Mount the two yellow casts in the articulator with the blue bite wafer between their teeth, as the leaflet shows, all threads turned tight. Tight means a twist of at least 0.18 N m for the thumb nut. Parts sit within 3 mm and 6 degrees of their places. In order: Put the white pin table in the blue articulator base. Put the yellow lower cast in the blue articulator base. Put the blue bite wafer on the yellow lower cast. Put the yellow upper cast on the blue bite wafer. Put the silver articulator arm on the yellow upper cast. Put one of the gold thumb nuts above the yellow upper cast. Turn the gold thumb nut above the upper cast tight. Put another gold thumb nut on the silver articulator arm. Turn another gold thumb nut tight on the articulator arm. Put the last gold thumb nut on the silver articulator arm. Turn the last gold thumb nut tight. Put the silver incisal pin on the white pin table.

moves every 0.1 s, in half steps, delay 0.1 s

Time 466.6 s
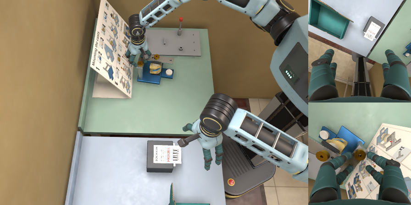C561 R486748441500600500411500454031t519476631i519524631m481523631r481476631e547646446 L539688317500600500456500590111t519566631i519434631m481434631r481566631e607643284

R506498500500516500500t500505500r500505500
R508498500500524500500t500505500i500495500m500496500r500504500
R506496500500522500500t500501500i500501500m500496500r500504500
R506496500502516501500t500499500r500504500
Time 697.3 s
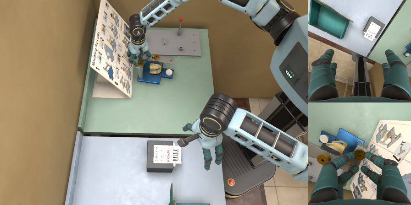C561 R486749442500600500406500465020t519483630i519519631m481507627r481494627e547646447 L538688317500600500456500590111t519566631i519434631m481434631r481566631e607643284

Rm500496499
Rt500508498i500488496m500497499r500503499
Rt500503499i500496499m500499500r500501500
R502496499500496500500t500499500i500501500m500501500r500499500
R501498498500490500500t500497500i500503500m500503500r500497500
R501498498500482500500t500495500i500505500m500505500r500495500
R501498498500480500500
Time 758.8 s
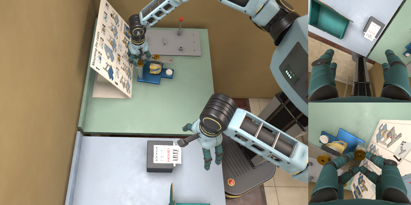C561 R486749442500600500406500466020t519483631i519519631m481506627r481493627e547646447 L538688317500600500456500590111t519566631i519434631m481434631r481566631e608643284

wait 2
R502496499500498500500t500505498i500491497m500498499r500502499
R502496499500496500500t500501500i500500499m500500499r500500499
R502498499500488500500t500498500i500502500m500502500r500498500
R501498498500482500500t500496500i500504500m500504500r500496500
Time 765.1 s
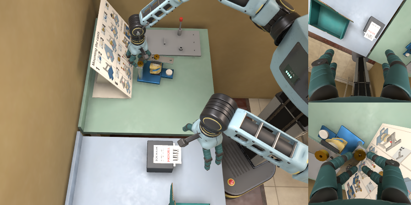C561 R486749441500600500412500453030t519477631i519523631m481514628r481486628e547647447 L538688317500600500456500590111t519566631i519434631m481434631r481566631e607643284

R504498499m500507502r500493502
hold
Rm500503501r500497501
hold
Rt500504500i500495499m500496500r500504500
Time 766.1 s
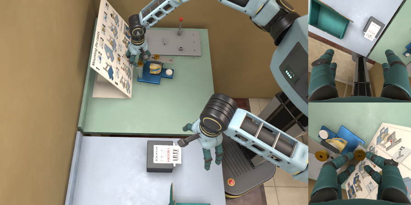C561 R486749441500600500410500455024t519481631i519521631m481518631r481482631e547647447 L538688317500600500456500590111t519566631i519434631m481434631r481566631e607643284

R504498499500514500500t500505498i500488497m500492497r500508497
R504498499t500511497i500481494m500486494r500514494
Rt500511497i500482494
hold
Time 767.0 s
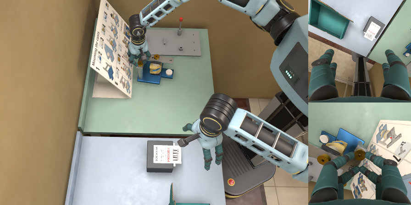C561 R486749441500600500407500464020t519482631i519519631m481506627r481493627e547646446 L539688317500600500456500590111t519566631i519434631m481434631r481566631e608643284

R501498498500480500500t500495499i500505499m500505500r500495500
R501498498500480500500t500494500i500505500m500512502r500489502
Rt500496500m500513503r500488503
R502496499499494502500t500499500i500501500m500511503r500489503
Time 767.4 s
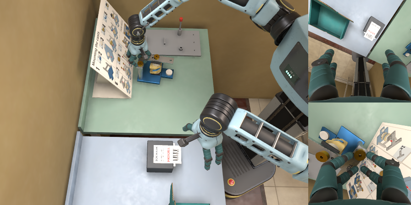C561 R486749441500600500411500454031t519476631i519524631m481513628r481486628e547647448 L538688317500600500456500590111t519566631i519434631m481434631r481566631e607643284

Ri500499500m500507502
Ri500499500m500504501r500496501
Rt500500501m500503501r500497501
hold
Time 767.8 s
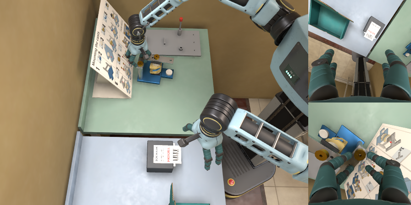C561 R486749441500600500412500452031t519476631i519524631m481523631r481477631e547647448 L539688317500600500456500590111t519566631i519434631m481434631r481566631e607643284

hold
R504498499500502500500t500505500i500495500m500495500r500505500
R504498499500506500500t500506500r500505500
R506498500500516500500t500506500i500495500m500495500r500505500
R506498500500524500500t500506500i500498500m500495500r500505500
R506498500500520500500t500502500m500499500r500501500
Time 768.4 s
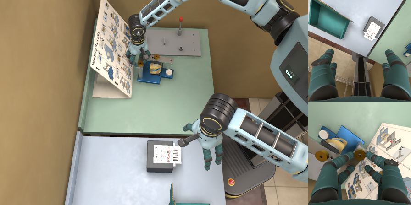C561 R486749441500600500410500457023t519481632i519521631m481519631r481481631e547647448 L539688317500600500456500590111t519566631i519434631m481434631r481566631e607643284

Rt500505498i500492498m500494498r500506498
Rt500509496i500486495m500489495r500511495
Rt500511495i500482493m500485494r500515494
hold
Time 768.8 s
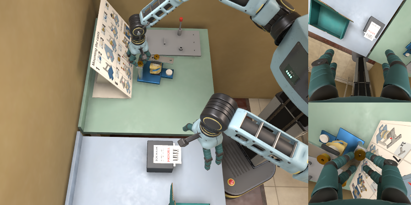C561 R486749442500600500407500464020t519482631i519519631m481511629r481489629e547647448 L539688317500600500456500590111t519566631i519434631m481434631r481566631e607643284

R504496499t500512496i500483494
hold
Rt500509497i500487496m500497499r500503499
R502496499500498500500t500503499i500495499m500499500r500501500
R502496499500496500500t500499500i500501500m500501500r500499500
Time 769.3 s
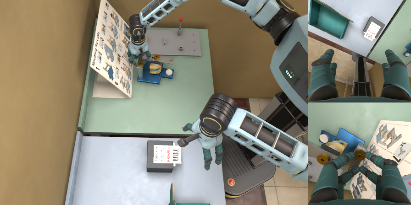C561 R486749442500600500407500463020t519483631i519519631m481506627r481493627e547647448 L538688317500600500456500590111t519566631i519434631m481434631r481566631e607643284

R501496498500490500500t500496500i500503500m500503500r500497500
R501498498500484500500t500495500i500505500m500505500r500495500
R501498498500480500500t500494500i500506500m500511502r500489502
R501498498500480500500t500497500i500502500m500512503r500488503
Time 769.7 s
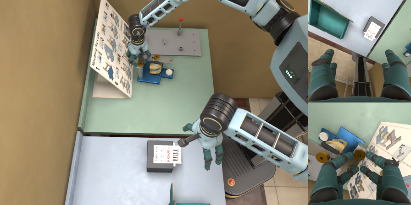C561 R486749441500600500410500456030t519477631i519524631m481511627r481489627e547647448 L539688317500600500456500590111t519566631i519434631m481434631r481566631e607643284

Rm500511503r500489503
Rm500508502
Rr500495501
Rm500503501r500497501
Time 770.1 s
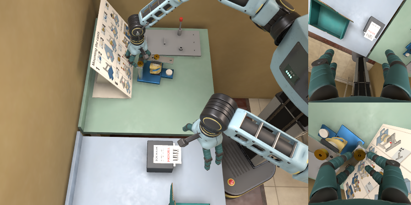C561 R485749441500600500413500451032t519476631i519524631m481522630r481478630e547648448 L539688317500600500456500590111t519566631i519434631m481434631r481566631e607643284

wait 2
R504496499500502500500t500505500i500495500m500496500r500504500
R506496500500506500500m500495500
R506496500500516500500t500505500i500495500r500505500
R508498500501524502500t500505500i500498500m500495500r500504500
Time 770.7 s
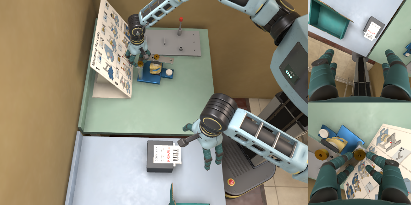C561 R486749441500600500412500453025t519480631i519521631m481520631r481480631e547647448 L538688317500600500456500590111t519566631i519434631m481434631r481566631e607643284

R506498500502522501500t500505500i500500499m500495500r500504500
R506498500500514500500t500501500i500498499m500498500r500502500
Rt500504498i500491497m500495498r500505498
Rt500507497i500485495m500490496r500510496
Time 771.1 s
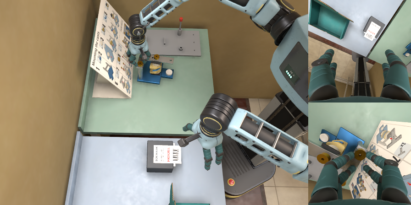C561 R486748442500600500407500463023t519482632i519521631m481516631r481483631e547647447 L539688317500600500456500590111t519566631i519434631m481434631r481566631e607643284

Rt500511496i500481494m500486494r500514494
Ri500483494
Rt500511496i500483494
hold
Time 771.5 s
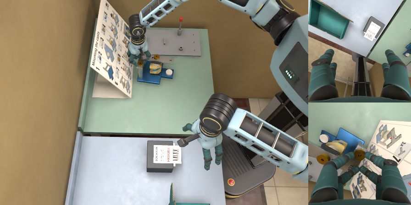C561 R486749442500600500407500463020t519482631i519518631m481506627r481493627e547647447 L538688317500600500456500590111t519566631i519434631m481434631r481566631e607643284

Rr500504499
Rt500508497i500487496m500497499r500503499
Rt500503499i500496499m500499500r500501500
R503496497500496500500t500499500i500501500m500501500r500499500
R503496497500490500500t500497500i500503500m500503500r500497500
R501496498500482500500t500495500i500505500m500505500r500495500
R501498498500480500500t500494500i500506500m500511502r500489502
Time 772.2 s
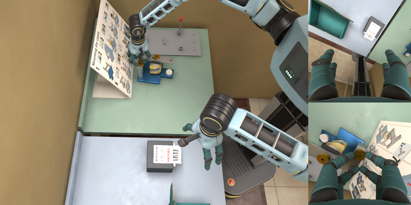C561 R486748441500600500408500460024t519480631i519521631m481508627r481492627e547647448 L539688317500600500456500590111t519566631i519434631m481434631r481566631e607643284

R501498498500480500500t500497500i500503500m500512503r500488503
Ri500501500m500511503r500489503
Ri500499500m500508502
Rr500496501
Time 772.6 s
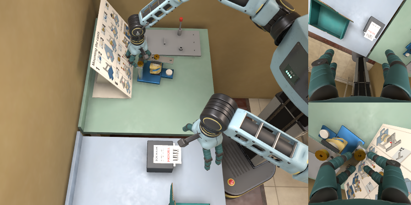C561 R485749441501600500413500451032t519476631i519525631m481518630r481481629e547647448 L539688317500600500456500590111t519566631i519434631m481434631r481566631e607643284

Rm500503501r500497501
hold
hold
R504498499501502502500t500504500i500495500m500496500r500504500
R504498499501506502500
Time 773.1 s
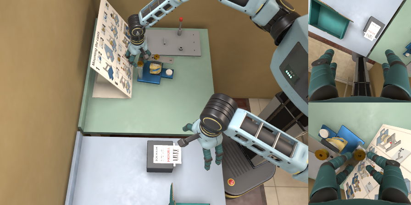C561 R485749441500600500413500451031t519476631i519524631m481523631r481477631e547647448 L539688317500600500456500590111t519566631i519434631m481434631r481566631e607643284

R506498500500516500500t500504500i500495500m500495500
R508496500500524500500t500504500i500495500m500495500r500504500
R508498502500522500500t500504500i500499500m500496500r500504500
R506498500500516500500t500499500m500496500r500504500
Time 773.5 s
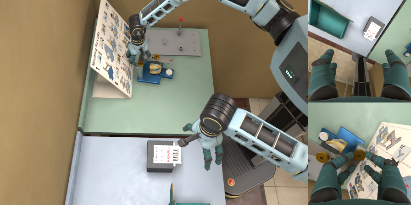C561 R486748441500600500408500461023t519481631i519520632m481517631r481482631e547646447 L538688317500600500456500590111t519566631i519434631m481434631r481566631e607643284

R504498499t500502499i500495498m500498499r500502499
Rt500505498i500488496m500493497r500507497
Rt500510497i500483494m500487495r500512495
Rt500511497i500482494m500487495r500513495
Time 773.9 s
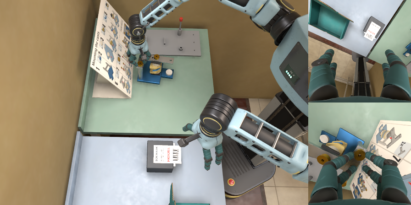C561 R486749441500600500407500464021t519481631i519519631m481513629r481486629e547646447 L538688317500600500456500590111t519566631i519434631m481434631r481566631e607643284

Rt500511496
hold
hold
R504496499500498500500t500505498i500491497m500498499r500502499
R502496499500494500500t500499500i500499500m500499500r500499500
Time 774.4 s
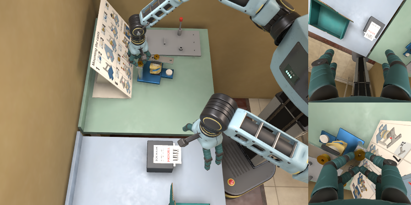C561 R486749441500600500407500464020t519482630i519519631m481506627r481493627e547646447 L539688317500600500456500590111t519566631i519434631m481434631r481566631e607643284

R502496499500488500500t500498500i500502500m500502500r500498500
R502498499500484500500t500496500i500504500m500504500r500496500
R502498499499482502500t500495500i500505499m500511501r500491501
R501498498499482502500t500494501i500505500m500513503r500489503
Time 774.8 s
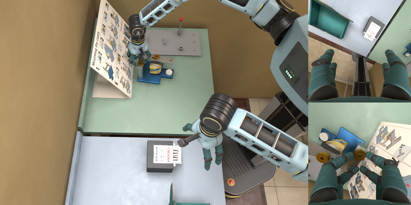C561 R486749441500600500409500458026t519479630i519522631m481508627r481491627e547647447 L539688317500600500456500590111t519566631i519434631m481434631r481566631e607643284

Rt500498501i500502500m500512503r500489503
R502498499500494500500m500509502r500492502
Rt500501500r500494502
Rm500503501
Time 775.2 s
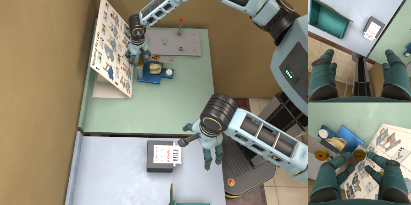C561 R485749441500600500412500452032t519476631i519524631m481522630r481479630e547647448 L538688317500600500456500590111t519566631i519434631m481434631r481566631e607643284

Rm500502501
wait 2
R504496499502502501500t500505500i500495500m500495500r500505500
R504496499502506501500
R506496500500516500500t500505500i500495500m500495500r500505500
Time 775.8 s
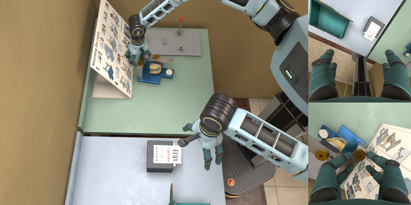C561 R486748441500600500412500452028t519478631i519523631m481522631r481478631e547647448 L539688317500600500456500590111t519566631i519434631m481434631r481566631e607643284

R508498500500524500500t500506500i500495500m500495500r500505500
R506498500500522500500t500501500i500499500m500495500r500505500
R506498500500514500500t500504499i500493498m500495499r500505499
Rt500507497i500487495m500491496r500510496
